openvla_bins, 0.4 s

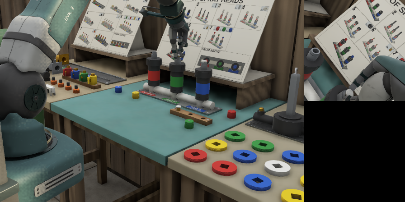R 90 -164 1263, -1 94 33, 53 -28 80, 6, tips 15 32 124, 16 60 126, 6 45 65. Base. Camera 413, 1 -95 -32

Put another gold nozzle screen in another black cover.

129 122 114 128 130 128 60 127 119 128 128 139 128 128 128 130 128 128 128
